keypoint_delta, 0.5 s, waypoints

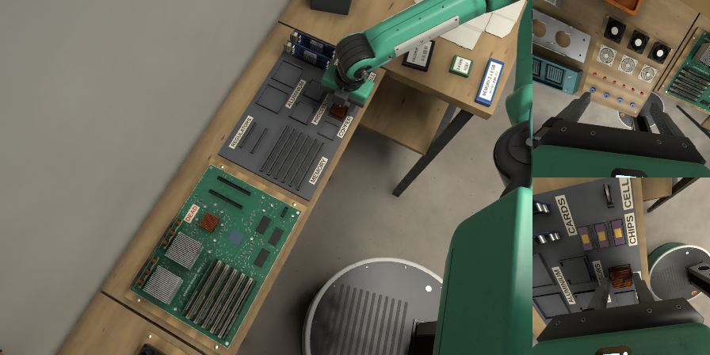R 184 967 549, 0 100 0, 88 0 -48, 43. L -172 757 -195, 0 100 0, 27 0 96, 110. Base. Camera 981, 0 94 35, 100 0 0

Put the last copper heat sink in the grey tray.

R444452447499500500500500500 L500500500500500500500500500 B500500500
